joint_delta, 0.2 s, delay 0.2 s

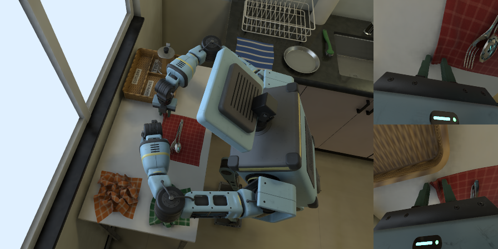R joints 130 35 -99 99 -86 84 -26, 529 -158 13, 0 0 -100, -100 1 0, 31. L joints 131 20 -101 92 97 -82 -20, 527 61 13, 0 0 -100, -100 1 0, 27. Torso joints 311. Base. Camera 369 554 1183, 3 -50 -87, -98 -19 7

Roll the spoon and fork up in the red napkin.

R500509499525492496517482 L501506500520495503515486 B500500500
